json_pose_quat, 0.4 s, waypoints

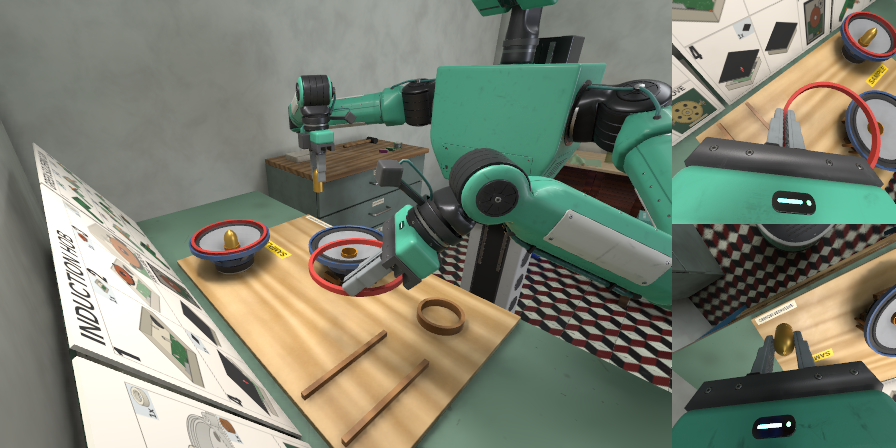R 448 -290 158, 0 1 -100, 26 97 1, 28. L 700 103 145, 46 -54 -71, -77 -64 0, 5. Base. Camera 956 361 411, -59 -68 -43, -75 66 -1
{"right": {"position": [0.448, -0.290, 0.158], "rotation": [0.002, -0.130, -0.992, -0.005], "gripper": 0.028}, "left": {"position": [0.700, 0.103, 0.145], "rotation": [0.161, 0.836, -0.392, 0.348], "gripper": 0.005}, "base": [0.000, 0.000, 0.000]}

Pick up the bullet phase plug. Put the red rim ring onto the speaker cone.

{"right": {"position": [0.471, -0.239, 0.163], "rotation": [0.002, -0.025, -1.000, -0.003], "gripper": 0.022}, "left": {"position": [0.630, 0.012, 0.144], "rotation": [0.163, 0.835, -0.393, 0.348], "gripper": 0.004}}
